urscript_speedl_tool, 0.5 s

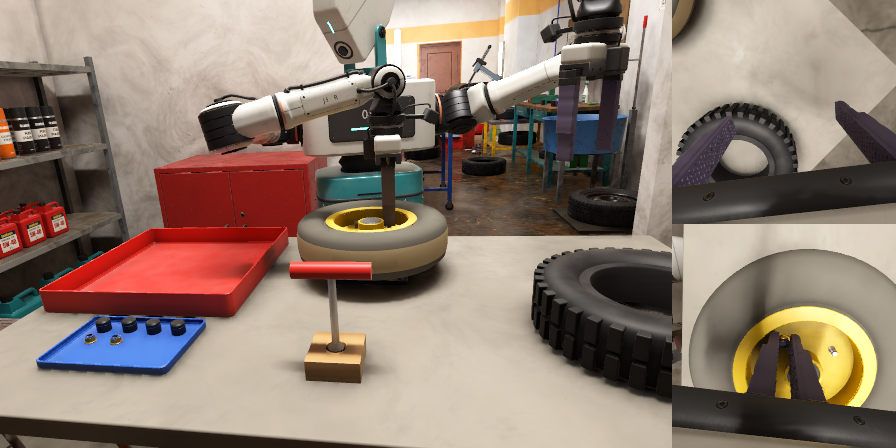R 91 248 839, 0 100 0, -9 0 -100, 13. L 422 119 755, 1 100 0, 80 0 60, 128. Base. Camera 1197, -2 29 96, 100 6 0

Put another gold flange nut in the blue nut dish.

speedl(in_tool([0.001, 0.000, -0.010, 0.00, 0.00, -0.01]), a=5) # right
rq_move(240) # right
speedl(in_tool([0.000, 0.000, 0.000, 0.00, 0.00, 0.00]), a=5) # left
rq_move(0) # left
set_base([0.000, 0.000, 0.000])
